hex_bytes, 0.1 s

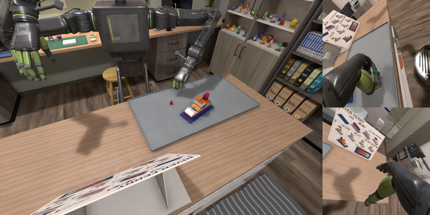R -396 274 464, 0 100 0, 17 0 -99, 96, tips 15 -12 123, 21 106 124, 4 106 125, -13 107 122, -28 104 102. L 112 559 721, 0 100 0, 64 0 77, 3, tips 18 -33 106, 18 -59 108, 6 -43 66, -10 -40 59, -21 -40 54. Base. Camera 1390, 1 71 70, 100 -1 0

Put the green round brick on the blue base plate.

8008008008008008000008008008008008008008008008008008008008008008007527367E180E7FE7E7FFF8008008008008008008008007F48017F57F2800800800800800800
